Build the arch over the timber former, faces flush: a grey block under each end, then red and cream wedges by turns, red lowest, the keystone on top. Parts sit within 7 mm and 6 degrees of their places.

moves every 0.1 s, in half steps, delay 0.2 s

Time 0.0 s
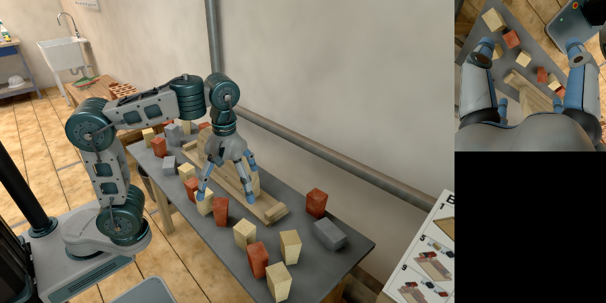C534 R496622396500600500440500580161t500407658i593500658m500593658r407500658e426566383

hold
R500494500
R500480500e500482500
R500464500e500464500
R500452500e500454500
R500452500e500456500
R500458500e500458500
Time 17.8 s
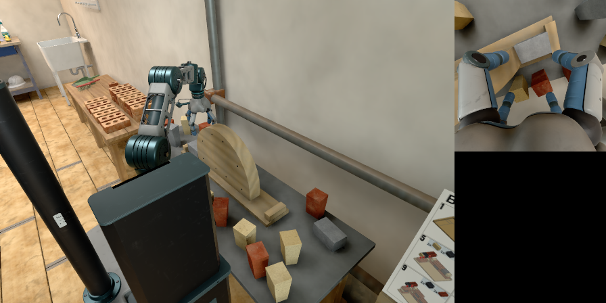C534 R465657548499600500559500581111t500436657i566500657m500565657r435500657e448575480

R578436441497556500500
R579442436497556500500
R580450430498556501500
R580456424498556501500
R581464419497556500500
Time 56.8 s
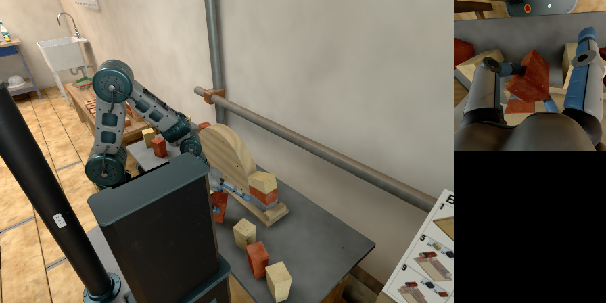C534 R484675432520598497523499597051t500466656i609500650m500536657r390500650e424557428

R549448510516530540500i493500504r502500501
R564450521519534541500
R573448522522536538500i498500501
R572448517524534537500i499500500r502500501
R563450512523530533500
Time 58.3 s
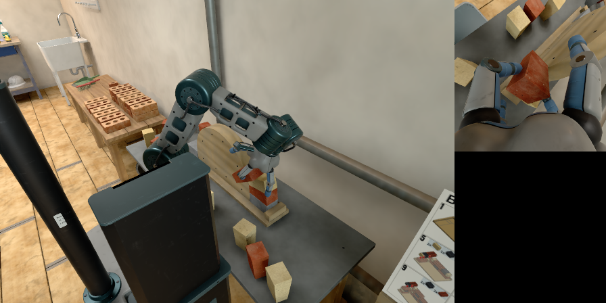C534 R513649440463583541573498568051t500466656i597500656m500536657r402500656e481564416

hold
R508500504504504505500
R521500511508508507500
R544502524511514511500
R557506537514516515500
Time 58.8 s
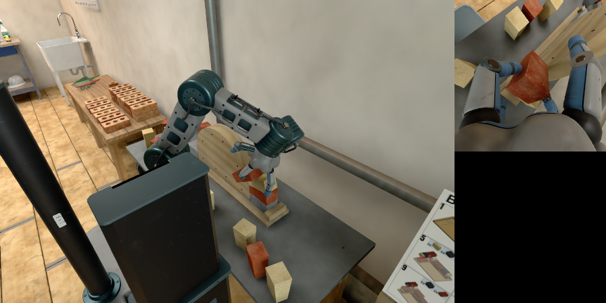C534 R516649441462581544575499566051t500466656i597500656m500536657r403500655e485565414

R551506536511512511500
R536506530507506505500e549510487
R513512520506502501500e523500494
R499520511506502501500e509502498
R494524505504502502500
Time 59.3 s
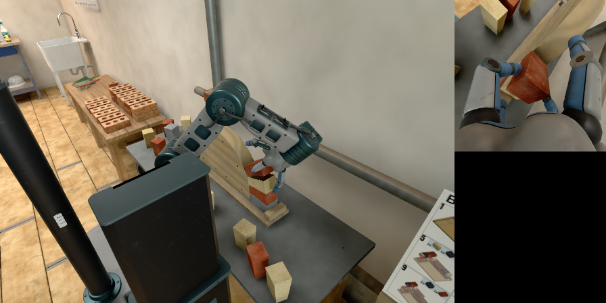C534 R526651449460575552580501560051t500466656i597500656m500536657r403500655e499569410

R496522501
R500516497
R502510496
hold
hold
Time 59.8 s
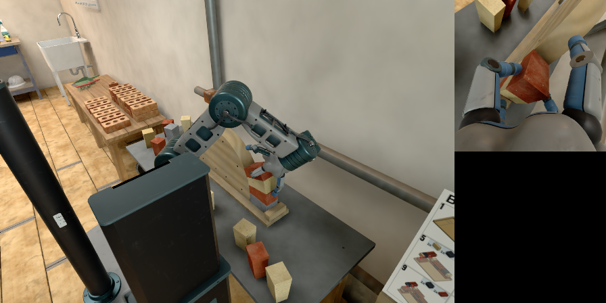C534 R525657450460573555580500559051t500466656i597500656m500536657r403500655e501571410

R502504499t500522491m500464481
R503502495t500508498m500487496
R509500488498502501500t500499500m500501500
R517496479t500497500m500503500
R531488455496510498500t500495500m500504500
R539482434491518495500t500490500i513500493m500509500r488500494
R540482415481530489500t500490501i515500492r482500490
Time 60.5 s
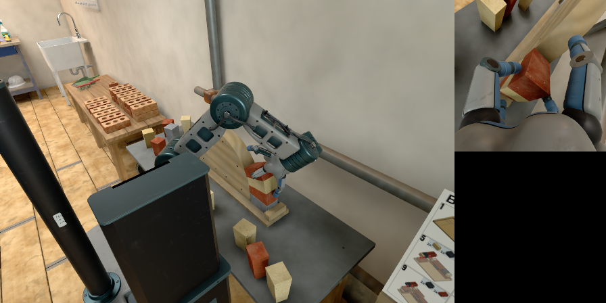C534 R528656447460574555581500559057t500463657i597500656m500539657r403500655e503571407

R537486408473542488500t500494501i519500488m500505500r485500491
R528494412467550490500i516500489r486500490
R520500418464554493500i512500491r489500491
R512508425461554495500i507500494r491500493
R507512431460554498500i504500497
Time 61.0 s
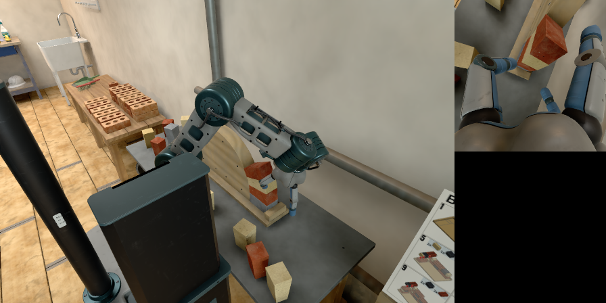C534 R537654427482585549595502532074t500453658i616500645m500546657r386500646e493565404

R504516436461554502500r497500498
R502520438459554506500
R499522437460554511500i501500499
R499524437460554514500
R498524436461554515500
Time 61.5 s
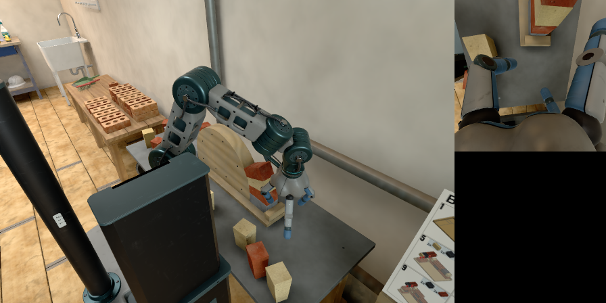C534 R540657408500597523598504482074t500453658i623500639m500546657r376500638e481561413

R498524436462554517500
R497524434466554521500
R498524433466554524500
R498526436470554526500
R496528437473554527500
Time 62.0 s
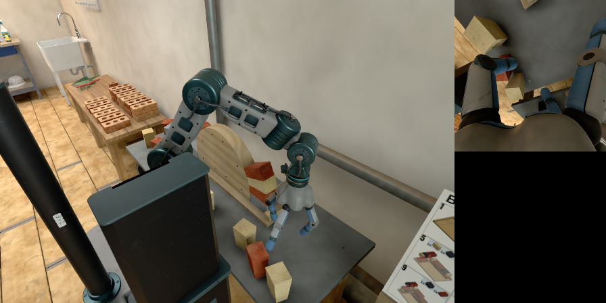C534 R539664388486599492573504432074t500453658i624500638m500546657r376500638e491567415

R494530431477552528500
R496528430483546526500
R497524441488530517500
R497516457495514509500
R496508478
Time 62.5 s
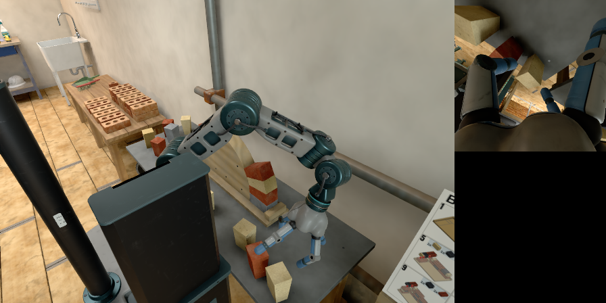C534 R538671370458590485535501406074t500453658i624500638m500546657r376500638e513580405

R499502493498500501500
hold
hold
hold
R488522494
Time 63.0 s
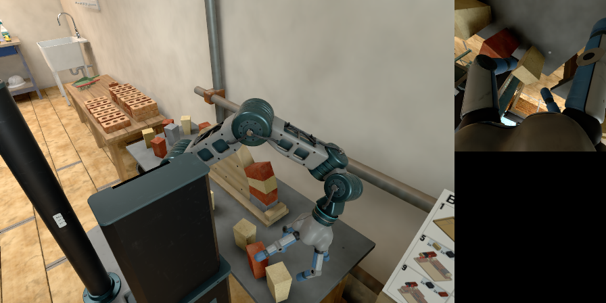C534 R537672366455588485532500405074t500453658i624500638m500546657r376500638e515581403

R477544490
R471554489
R471552489
R478542492
R486528495
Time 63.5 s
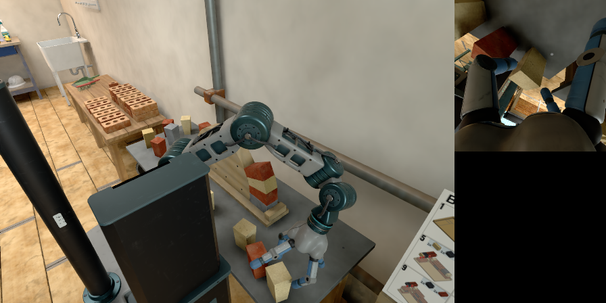C534 R534680364455588485532500405074t500453658i624500638m500546657r376500638e514583402

R492514499
hold
R500500500
hold
hold
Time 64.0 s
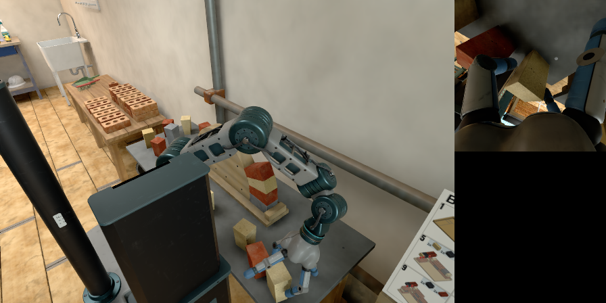C534 R530686363455588485532500405074t500453658i624500638m500546657r376500638e513585401

Rt500512500m500488500
hold
Rt500513500m500488500
Rt500504498m500494498
Rt500514494i497500502m500477491r503500502
Rt500525488i494500505m500461480r506500505
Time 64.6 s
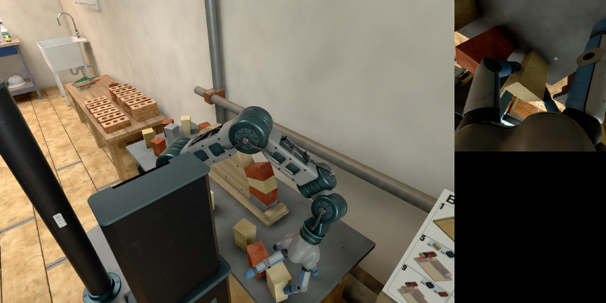C534 R530686363455588485532500405055t500464658i624500638m500537658r376500638e513585401

R501496502t500530485i493500506m500456474r507500506
R503488500t500530485i493500505m500455473r507500505
R511474507502494496500i493500505r507500505
R523458520504488492500t500529486i493500505m500454473r507500505
R536442540508478484500i493500505r507500505
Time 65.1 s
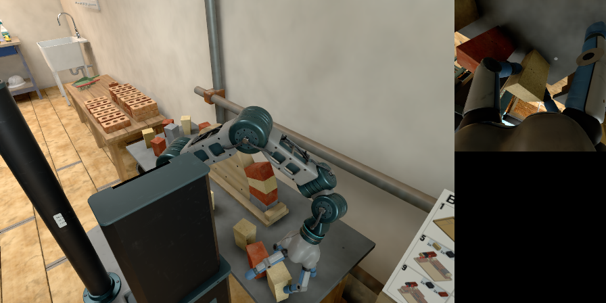C534 R530685363456588485533500405051t500466656i616500645m500536657r384500645e512584401

R547434560513466477500i493500505r507500505
R544430575517456474500i493500504r507500504
R531428582520452474500i493500504r507500504
R511426583522452476500i492500504m500454472r507500504
R491424583522452480500i492500504r507500504
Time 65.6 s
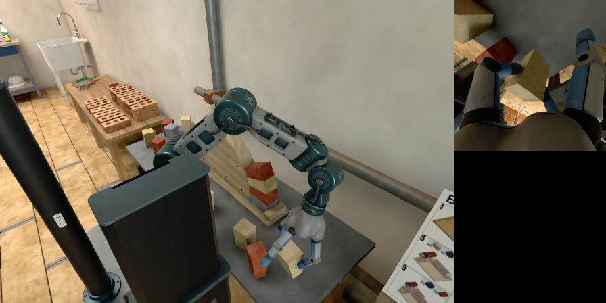C534 R540672375474595484555501416051t500466656i607500651m500536657r393500651e502574410

R474422584525450483500
R464422584525450486500
R460422582523452487500
R460420582523454490500
R463420582521454491500
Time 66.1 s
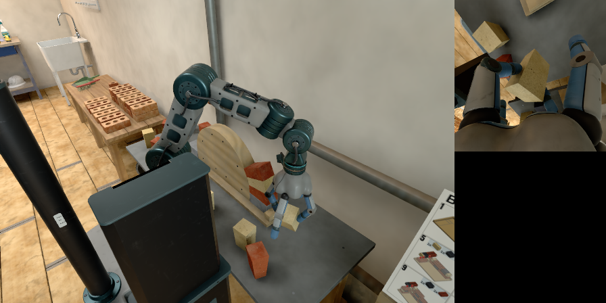C534 R537651400498600500588502453051t500466656i598500656m500536657r402500656e472558421

R467422581519452492500
R470430579519452495500
R475438578520452497500
R480452572520454500500
R482468565518454501500
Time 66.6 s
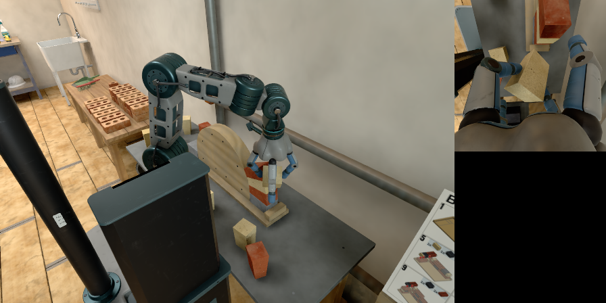C534 R528632422502599517600499495051t500466656i597500656m500536657r402500656e459554424

R487484551517462502500
R490494536512472503500
R495500519510484503500
hold
R500500500
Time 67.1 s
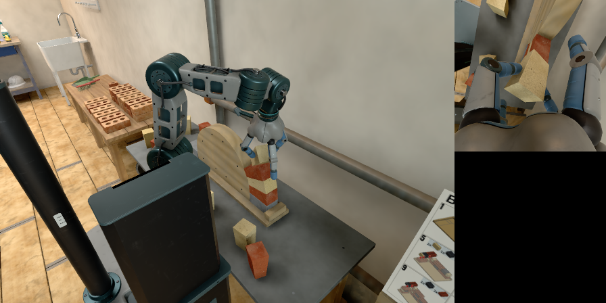C534 R524626436494596528596498528051t500466656i597500656m500536657r402500656e465554422

hold
hold
R500500503501496502500
R498500507503494500500
R497502515504488502500
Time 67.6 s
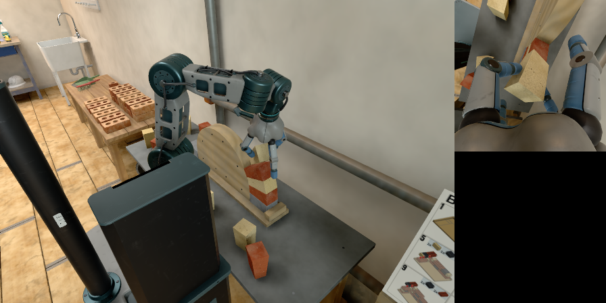C534 R524626437493595529596498529051t500466656i597500656m500536657r402500656e466555421

R493506523507482502500
R492514535508476504500
R492520545509470505500
R492528552511470507500t500528487m500454471
R495534552509474508500
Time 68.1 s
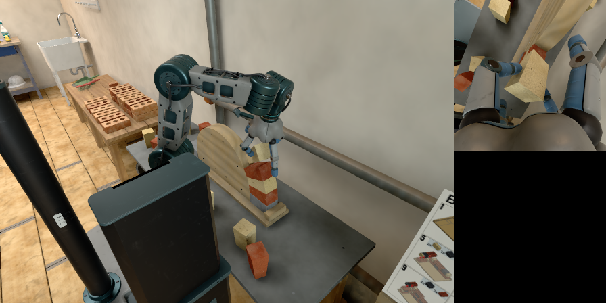C534 R522629443485593532590499544051t500466656i597500656m500536657r402500656e471556421

R495534545507482505500
R497528535504488502500
R498518524
R501512514
R497516510
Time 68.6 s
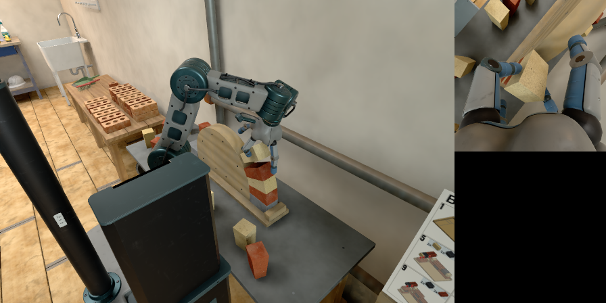C534 R521637455475591534580500560051t500466656i597500656m500536657r402500656e477559424

R493524508500500497500
R495528504
R499526498
R502518493499502498500
R502510493
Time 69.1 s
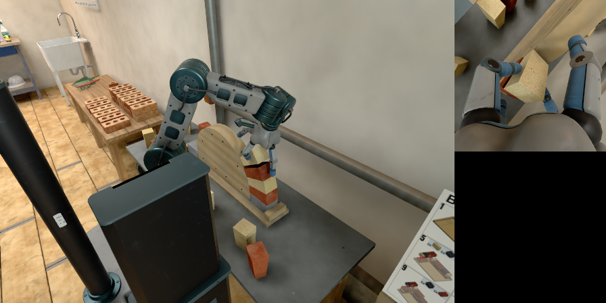C534 R520644457476591534580499560051t500466656i597500656m500536657r402500656e476560426

hold
hold
R502508496t500522491m500463481
R503506495t500508498m500487496
R510502484497504500500t500499500m500501500
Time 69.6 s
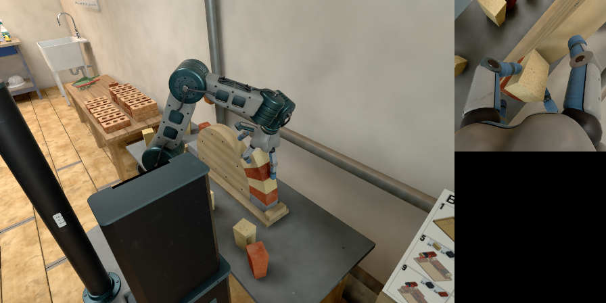C534 R521645456477591534580498560051t500466656i597500656m500536657r402500656e475560426

R521496471496508498500t500497500m500503500
R530486454489526496500t500495500m500504500
R531478443483544495500t500482500i513500493m500516499r487500493
R524482446478556494500t500483501i518500490m500516500r485500491
R517490451475560494500t500488501i520500488m500511500r485500491
